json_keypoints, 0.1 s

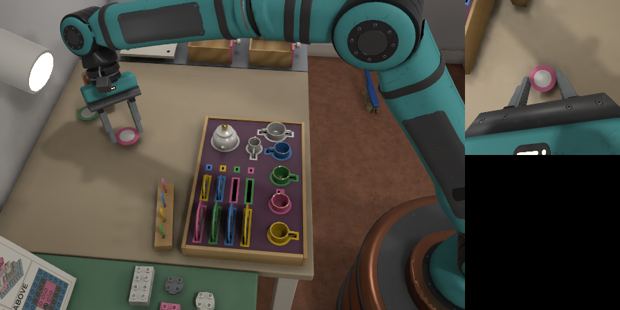R 878 -114 31, -27 36 -90, 80 61 0, 51. Camera 560 504 731, 8 -64 -77, -99 -12 0
{"arm": {"points": [910.1, -157.0, 138.5, 850.0, -135.7, 30.9, 906.2, -92.9, 31.2]}}

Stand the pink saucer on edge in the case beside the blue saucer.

{"arm": {"points": [857.1, -112.8, 182.7, 813.2, -115.0, 66.4, 857.8, -67.9, 66.7]}}
